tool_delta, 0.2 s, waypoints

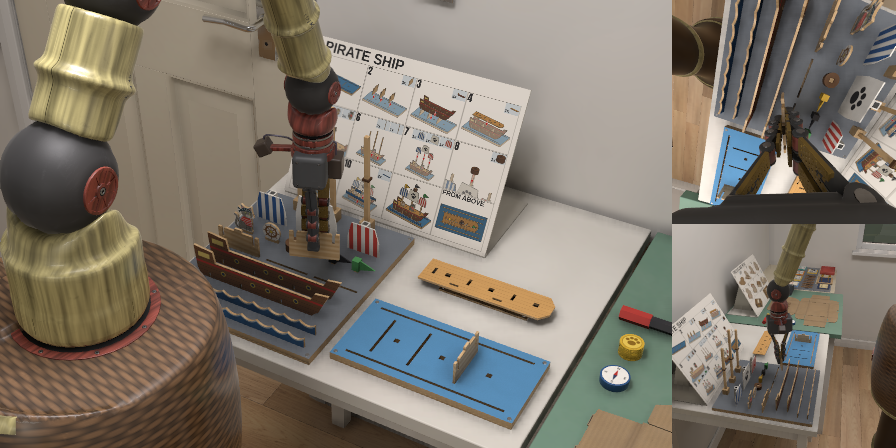R -54 1107 1467, -2 100 -4, 16 4 99, 3. Base. Camera 1207, -1 59 81, 100 2 0

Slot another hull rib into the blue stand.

R454467499504499465497 B499500500
